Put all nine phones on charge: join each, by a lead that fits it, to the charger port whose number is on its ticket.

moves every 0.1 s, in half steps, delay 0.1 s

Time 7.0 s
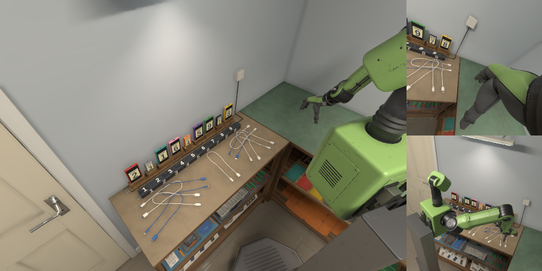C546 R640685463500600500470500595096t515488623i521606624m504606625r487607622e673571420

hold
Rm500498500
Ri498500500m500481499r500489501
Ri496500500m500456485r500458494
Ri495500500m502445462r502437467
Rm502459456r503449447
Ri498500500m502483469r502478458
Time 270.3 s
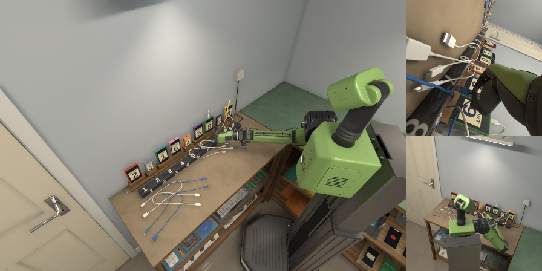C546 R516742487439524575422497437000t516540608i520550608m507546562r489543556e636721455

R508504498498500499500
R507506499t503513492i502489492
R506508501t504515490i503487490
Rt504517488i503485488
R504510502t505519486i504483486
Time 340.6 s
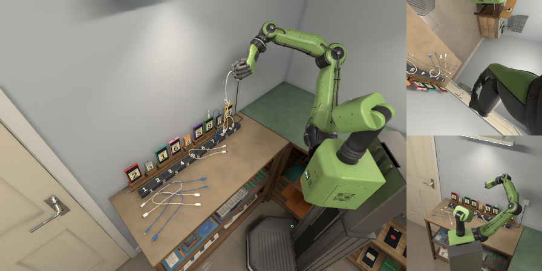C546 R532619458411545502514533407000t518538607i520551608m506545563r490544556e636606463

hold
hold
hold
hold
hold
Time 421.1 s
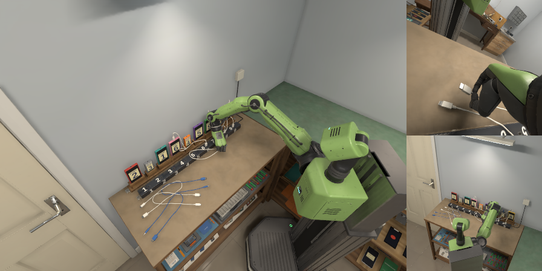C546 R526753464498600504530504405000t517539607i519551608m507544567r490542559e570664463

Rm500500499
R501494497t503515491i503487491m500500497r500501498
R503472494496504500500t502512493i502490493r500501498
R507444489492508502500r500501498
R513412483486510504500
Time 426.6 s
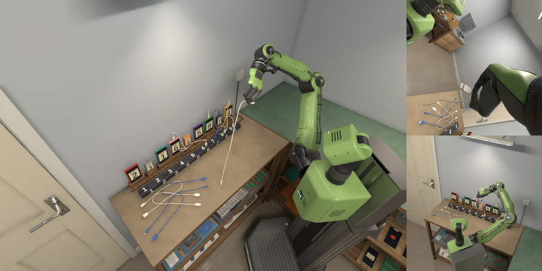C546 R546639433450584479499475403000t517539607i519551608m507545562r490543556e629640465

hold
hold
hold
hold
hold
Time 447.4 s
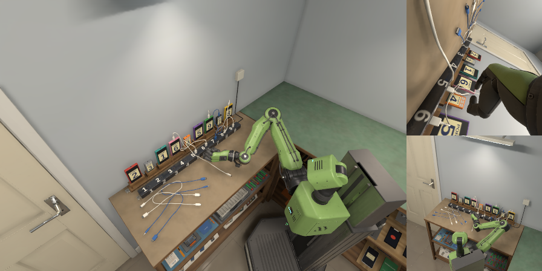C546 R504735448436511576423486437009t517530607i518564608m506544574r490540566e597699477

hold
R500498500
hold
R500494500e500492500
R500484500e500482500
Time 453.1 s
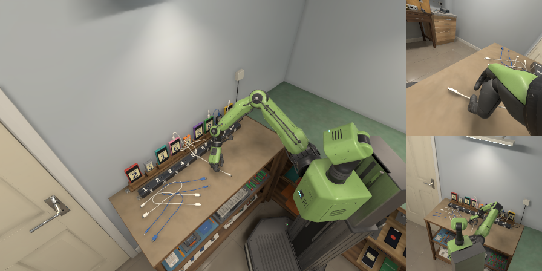C546 R523754428528595485451501413006t517532607i518562608m506543574r490540566e571660466

R557520465486502482500
R553516466487502484500
R534520478
R513524490500502500500
R501520497504502505500
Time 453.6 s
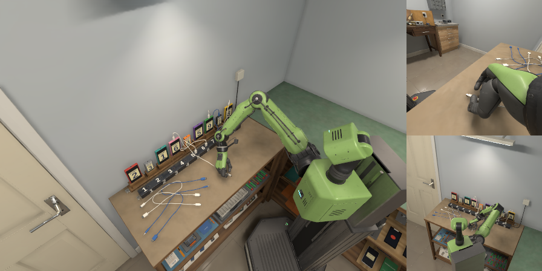C546 R535758421540589476450499413006t517532607i518562608m506543574r490540566e573664468

R499512498504500505500
R497504493505500507500
R493502488505502507500
R490498487505502509500
R492500486505502509500
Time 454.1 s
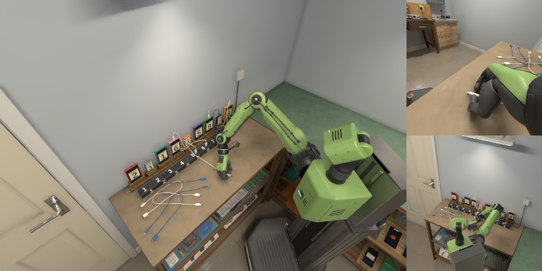C546 R534761419535591479449500414006t517532607i518562608m506543574r490540566e572664468

R492500484506502510500
R492498486505502509500
R495490493501500502500
R496482501496498495500
R483478517
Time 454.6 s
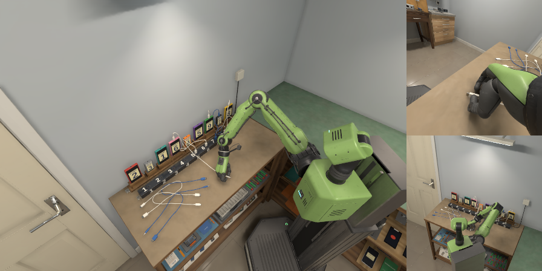C546 R532760416529594483448500415006t517532607i518562608m506543574r490540566e572662467

R469476531500500500500
R460474541503502503500
R460476541504502505500
R474486527
R489496511
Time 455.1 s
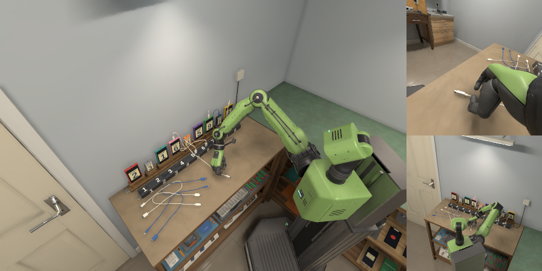C546 R525754424528594483448500415006t517532607i518562608m506543574r490540566e572660466

hold
hold
R500500500
hold
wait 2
R518506486497492497500
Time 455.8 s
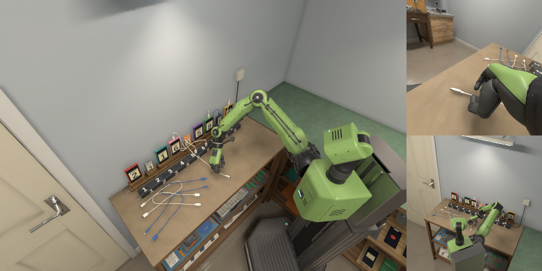C546 R524754426528595483447500415006t517532607i518562608m506543574r490540566e572660466

R537512473496486495500
R547516467495484493500
R546514469497486493500
R531520479499490498500
R512522493501496504500
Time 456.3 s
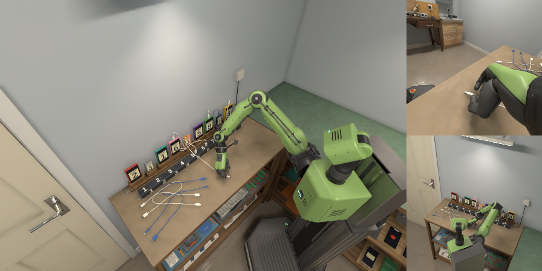C546 R533757419534593484457500410006t517532607i518562608m506543574r490540566e571661465

R503520501502500506500
R501512504
R505508507499500498500
R504504511495500493500
R505500513495500491500
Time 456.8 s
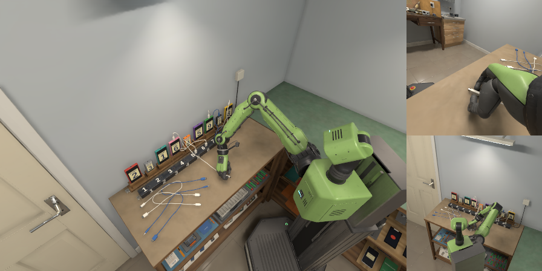C546 R534761420533593484458500409006t517532607i518562608m506543574r490540566e570662466

R506500515495498491500
R508500514497498493500
R506498515497498493500
R503490507497500493500
R496482501499500496500
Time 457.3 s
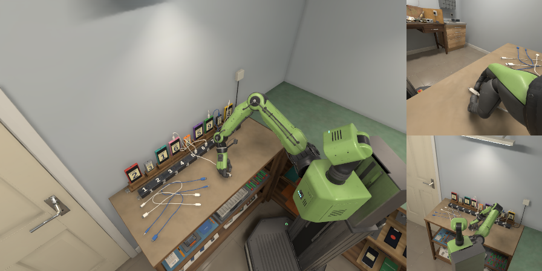C546 R536761424540590481459499409006t517532607i518562608m506543574r490540566e570665467

R478478500505500507500
R459476505510502515500
R445476508513504523500
R445478508514504525500
R464486506509504518500
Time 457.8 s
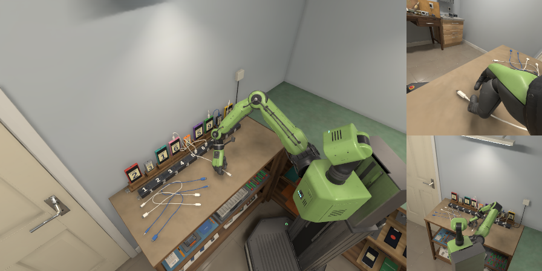C546 R525755425528595487457500410006t517532607i518562608m506543574r490540566e571660465

R486494501
hold
R500500500
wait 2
R500494500e497492499
R500482500e497480499
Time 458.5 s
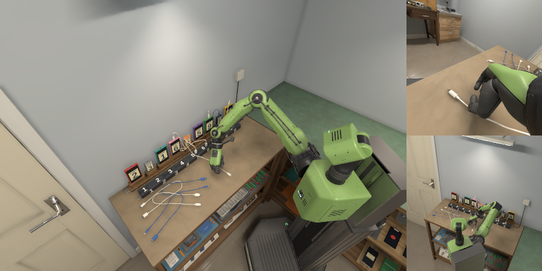C546 R523754426525596488456500410006t517532607i518562608m506543574r490540566e571659464

R502466499e499464498
R502454499e499454498
R502450499e499452498
R500460500e499458498
R500476500e499474498
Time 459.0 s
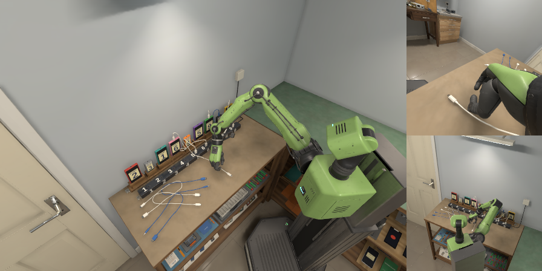C546 R523745426525596488456500410006t517532607i518562608m506543574r490540566e571650464

hold
hold
hold
hold
R510524498501514491500
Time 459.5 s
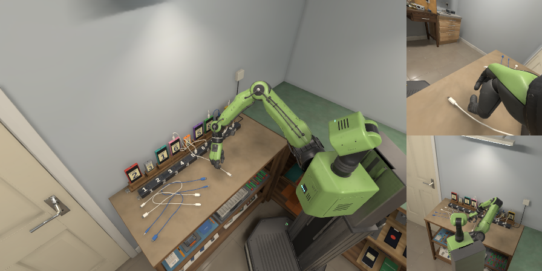C546 R523742426525596488456500410006t517532607i518562608m506543574r490540566e571647464

R519548499500528483500
R526562501498536477500
R525558503498536479500
R522548507499524487500
R516536509
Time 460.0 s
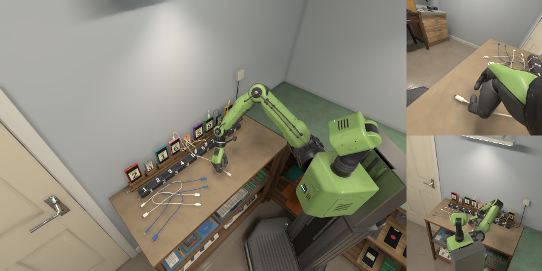C546 R528753426534592481438507422006t517532607i518562608m506543574r490540566e571654467

R513528501503500501500
R512524493506500504500
R509520490506500504500
R504516494504500505500
R501512497504500505500
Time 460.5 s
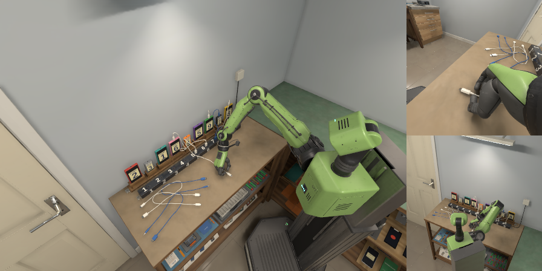C546 R532760426534592482435509425006t517532607i518562608m506543574r490540566e570657469

R500508500t500504500i500495500
Rt500505500i501495500
Ri501495500
Ri501495500
Ri500495500
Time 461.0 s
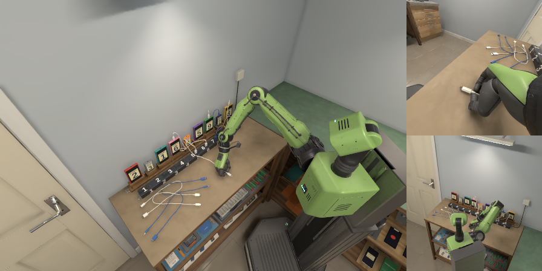C546 R532762425531593484434509425000t517536607i519558608m506543574r490540566e570658469

Rt500501500i500495500
Rt500502500i500496500
Rt501503498i501496498
Rt502512493i503488493m500500497r500500498
Rt503519487i504482486r500500497
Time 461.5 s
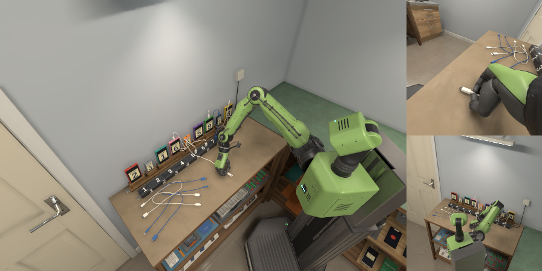C546 R532762425532593484434509425000t517537607i519553608m506543574r490540566e570658469

Rt502516490i503485489m500500497
Rt501512493i502489493m500500497r500500497
R499498498t501510495i502491495m500500497r500500497
R499494498497500499500m500500497
R499486498496500495500m500500497r500500497
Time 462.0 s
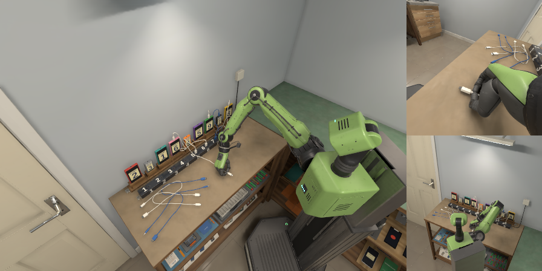C546 R532762425532593483434509425000t517538606i519552608m506543569r490540561e571658469

R500476500493498492500
R498468501489498489500i502490494m500500497r500501497
R500464500489498489500
R500466500489498489500
R500478500m500501498r500501499
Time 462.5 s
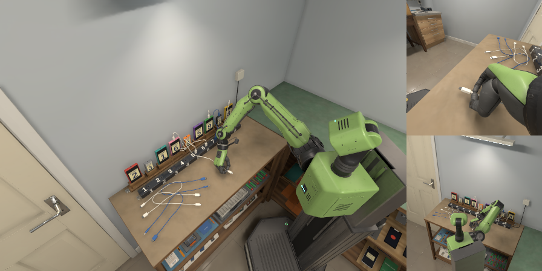C546 R532755425539589477436508424000t517538607i519552608m506543565r490541557e571656469

R500490500
hold
Rm500501499r500501499
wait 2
R500498500
R500490500e500490500
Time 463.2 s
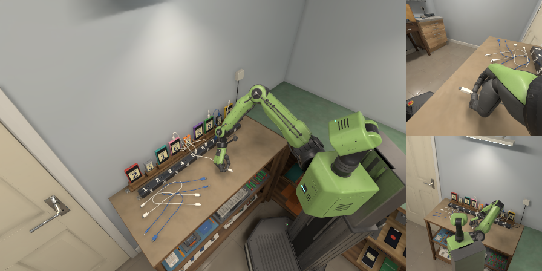C546 R532753425541588475437508423000t517538607i520551608m506545563r490543556e572656469

R500476500e500476500
R502462499e500462500
R502452499e501454502
R502444499e503450501
R500442500e502450499
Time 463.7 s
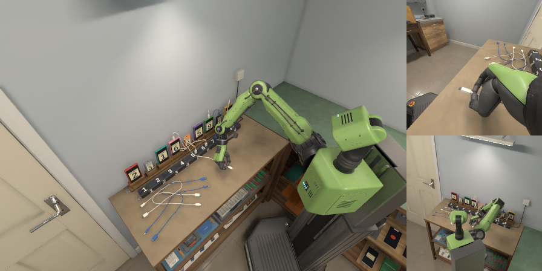C546 R532746425541588475437508423000t517538607i520551608m506545563r490543556e572648469

R501444502e502452499
R503446501e500452500
R504450500e500454500
R504452500e500454500
R503452501e500454500
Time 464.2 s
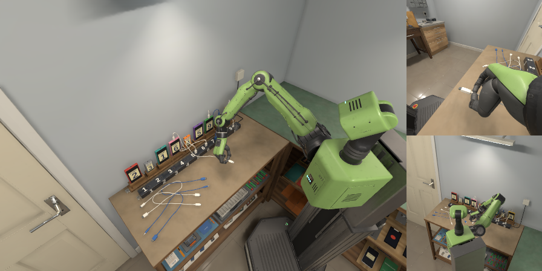C546 R532732425541588475437507423000t517538607i520551608m506545563r490543556e572636469

R503450501e500452500
R502450499e500452500
R502448499e500452500
R503450501e500454500
R503452501e500454500
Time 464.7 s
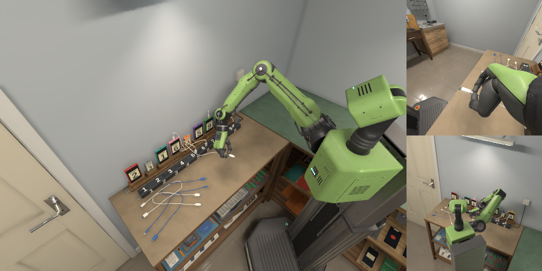C546 R532720425541588475437507423000t517538607i520551608m506545563r490543556e572623469

R504458500e500456500
R504466499e498460501
R502480499e500476500
hold
hold
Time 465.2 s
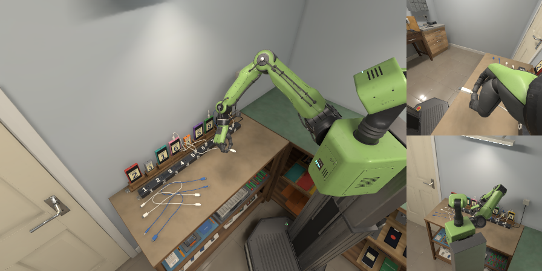C546 R532710425541588475437508423000t517538607i520551608m506545563r490543556e572613469

hold
hold
hold
R489496515497496514500
R477492535495490530500
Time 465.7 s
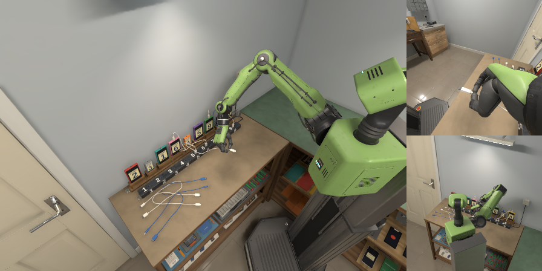C546 R532710425540588475437507423000t517538607i520551608m506545563r490543556e572613469

R463490555494486545500
R456488569496484557500
R453488572499484565500
R453488572505484567500
R455488571510486565500
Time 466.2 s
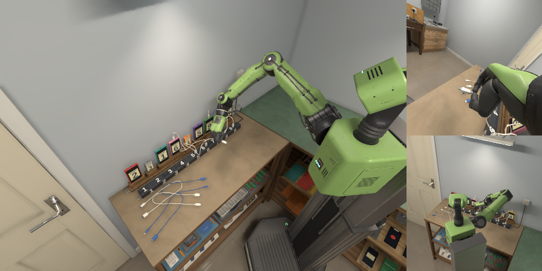C546 R520708441500597475451478416000t517538607i520551608m506545563r490543556e583620478

R455490571515490565500
R454490569519492566500
R456490569523494564500
R456490569528498562500
R457492566532502560500
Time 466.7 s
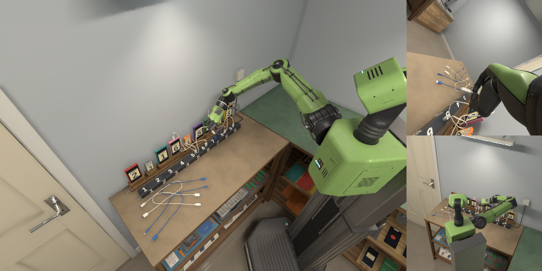C546 R507705459448584488474470408000t517538607i520551608m506545563r490543556e596632484

R457492566535504557500
R460492567539508556500
R460496567540514553500
R463504564539522549500t502512493i502489493
R469520557536528544500t502514491i502487491
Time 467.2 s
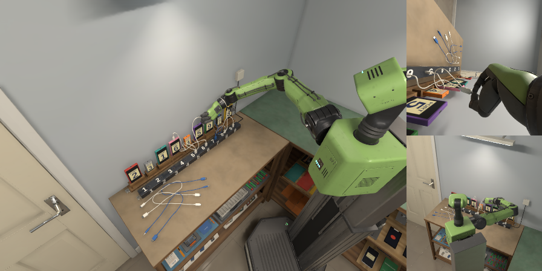C546 R495702478414549515477490403000t517538607i520551608m506545563r490543556e605647486

R473534547530532540500t502511493i502490493m500500501r500500501
R479540530522530528500t501509495i501492495m500499502r500500502
R484534515513522516500t501510495i501491495m500499503r500499503
R491520504505512509500t501511494i501490494m500499503
Rt501508496i498494496r500499502
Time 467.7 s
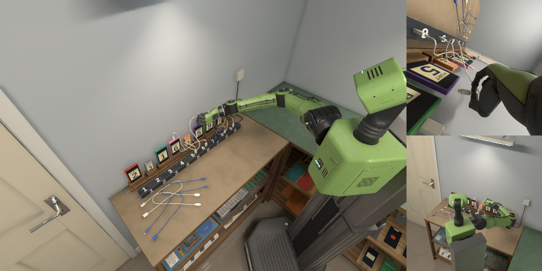C546 R489709488412521543456501410000t517538607i521551608m506544565r490542558e610673480

Rt501505497i499496497m500500502
Rm500500502r500499502
hold
hold
Rm500500501
hold
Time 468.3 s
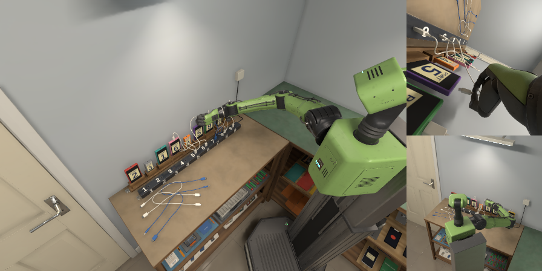C546 R489709488412520543456500410000t517538607i520551608m506544569r490541561e610674480

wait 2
R499502498494502500500
R497504497487504501500
R496506495488504502500
R498506494
R499508496
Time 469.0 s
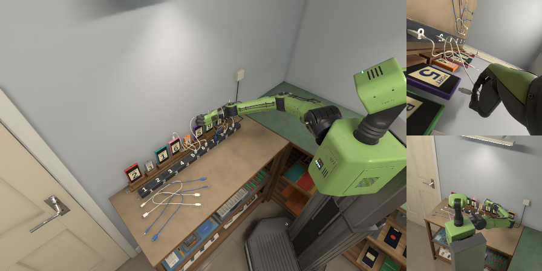C546 R489710487413523544454494411000t517538607i520551608m506544569r490541561e610676479

R502508499501502502500
R501508502
R502508506500502500500
R502512506
R502512506500502500500r500500501
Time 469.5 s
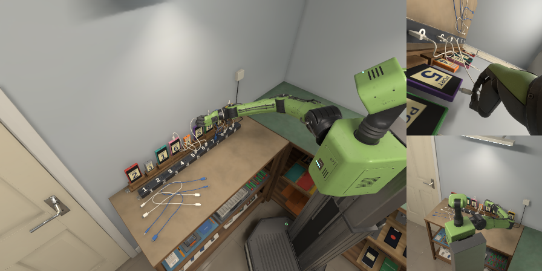C546 R489711487413522545453494412000t516538607i520552608m506544569r490541561e610678478

hold
R499510503t502506497i500494497
R501510502t502507497
Ri501493496
Rt503508496
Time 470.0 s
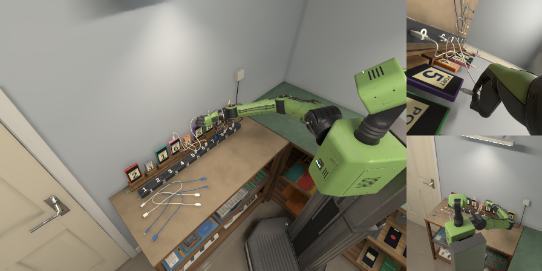C546 R489712487413521545453494412000t515538606i519552608m506544569r490541562e610679477

Ri502492495
Rt504509495i502491494r500500499
hold
Rt504510495i502490494m500500499
R499502503
R499494503499498498500t504511494i502489493
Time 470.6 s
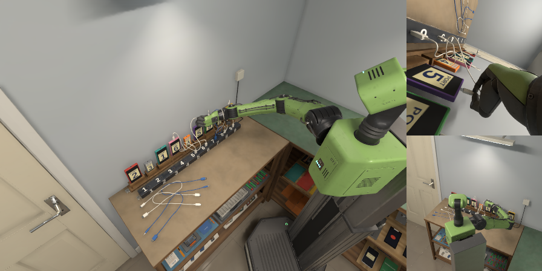C546 R489712487413521545453494412000t515538607i519552608m507544568r490541561e610679477

R498492501t504512493r500501499
R498490501t503511494i502490494m500500499
R499492498t503507496i501493496
Rt503505497i501495497
Rm500500501r500500501
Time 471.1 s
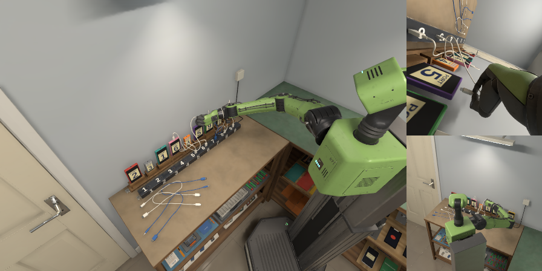C546 R489710488413522544453494412000t515538607i519551608m507544567r490542560e610677478

hold
hold
hold
R502498499t502507496i501494496m500500499r500500499
hold
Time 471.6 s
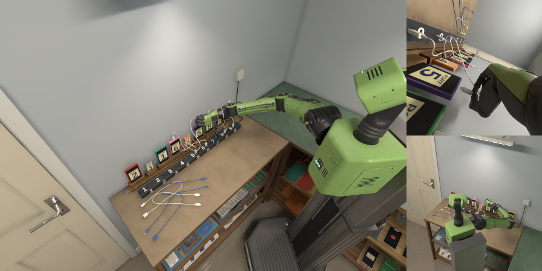C546 R489710488413522544453494412000t517537607i520551608m507544568r490542561e610677478

R502502499504498500500t502509496i501493495m500500498r500500498
R503506497511496502500
R503508497514496503500t502510495i499492495m500500498
R501508497
R500508500t502510494m500501498r500501498
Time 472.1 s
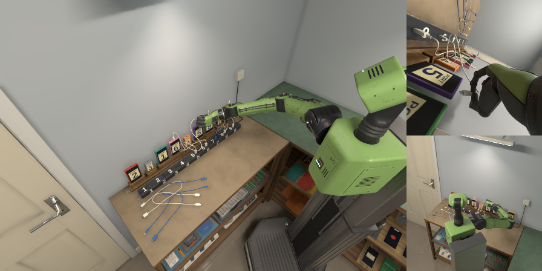C546 R489711487412518544455499411000t516538607i523551608m507544566r490542559e610677478

R499508503500502500500t503511494i501490493
R499508503
R501510502498502501500t504512493i503488492m500500499
R503512501i502488491
Rt504513493i502487491
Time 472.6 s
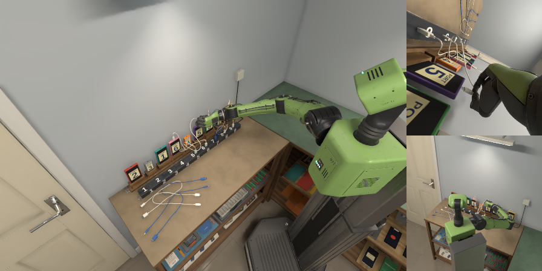C546 R489712487412517544455499411000t515538606i519552609m507545564r490543557e610679477

R501510504500502500500t504514492i503487490m500500501
Ri503486490r500500501
Rt505515491i503485489m500500502
hold
Rt505516490i504484488
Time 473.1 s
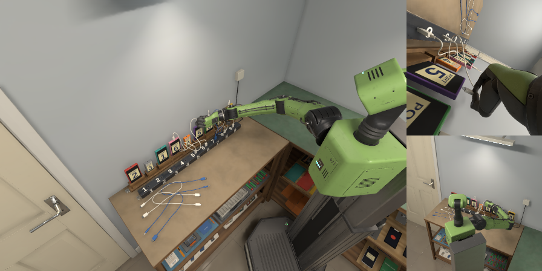C546 R489712487412517545454499411000t515539607i519552609m507545565r490543558e610680477

hold
Rt505517489i504483487
R501506502500500500500
R501496502500498500500t505518488i504482486m500500499
R499490503
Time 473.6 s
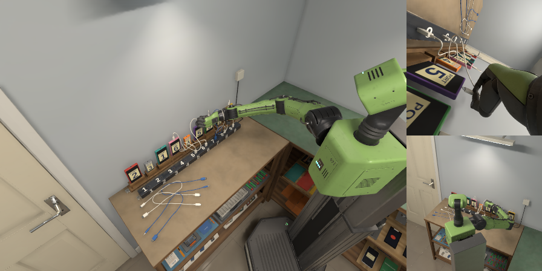C546 R489712487412517545455499411000t515539606i519552609m507545565r490543558e610679477

R499490503499498498500t505519487i504482485r500500499
R500492500t505516490i504485488m500500499
Rt504512493i502488491m500500498r500500498
Rt504508496i502491494m500500499
R500498500t503505497i501494496m500500501r500500501
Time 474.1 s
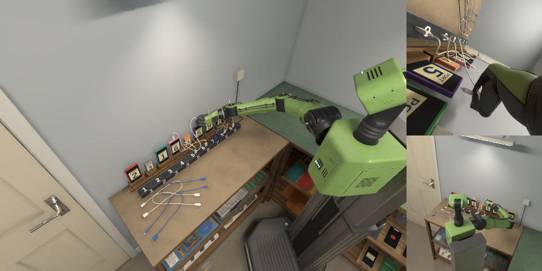C546 R489710488412518543456499410000t515539606i519551609m507545563r490543557e610677478

Ri501495496m500499503r500499503
Rm500499504r500499504
hold
hold
Rt502507497i501493496
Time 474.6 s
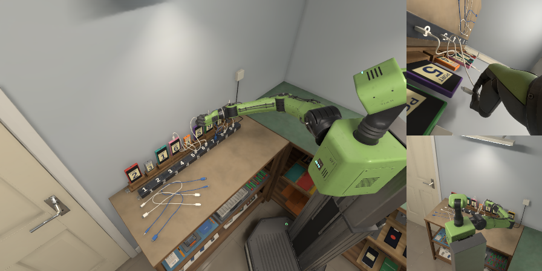C546 R489710488412518543456499410000t516538606i519552608m507544567r490542560e610677478

hold
R500500500501500502500t503508496i502492495r500500499
R502504499503496507500t503509496m500501499
R504506499502490512500
R504508499502492510500t503510495i502491494m500501498r500501498
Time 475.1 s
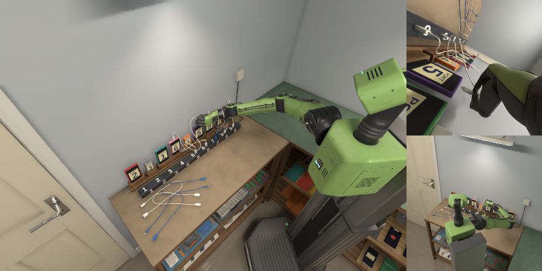C546 R489711487410515542458499409000t516538607i519551609m507544566r490542559e610679477

R502510499502498506500i502490493
R500508500t503511494i502489493m500500498
R503510501500502500500i502489492r500500499
R501512504t503512493i502488492
R501516504498504501500t503513493i502488491
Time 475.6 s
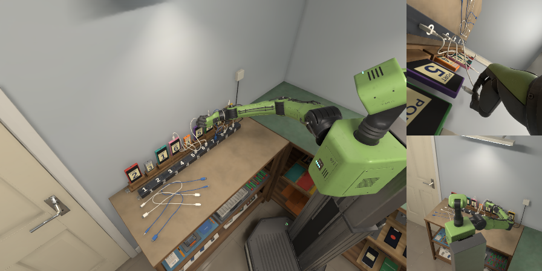C546 R489711487409511540460498408000t516539607i520552609m507545564r490543557e610681476

Ri503487491
Rt504514492i503486490m500500501r500500501
hold
Rt505515491i504485489
R502514506i504485488
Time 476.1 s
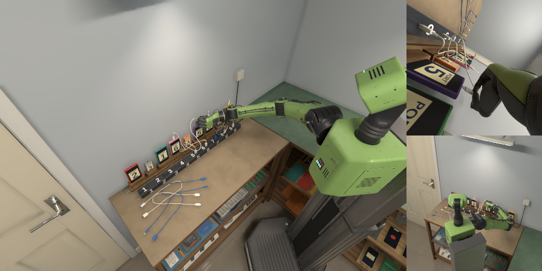C546 R489712487409510541459497409000t514539607i519552609m507545565r490543558e609682475

Rt505516490i504484488
hold
Rt505517489i504483487
hold
R500508504t506518488i505482485
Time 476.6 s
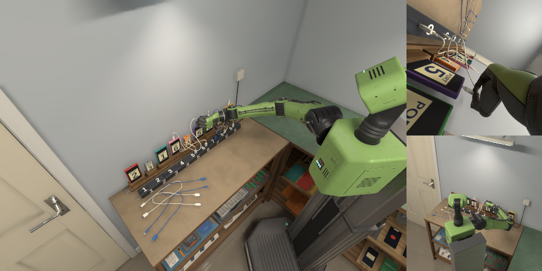C546 R489712487409510541459497409000t514539607i519552609m507545565r490543558e609682475

R499504503499500498500
R499500503
R499498503502498499500t506519487i505481484m500500499r500500499
R501498502
Ri504482485
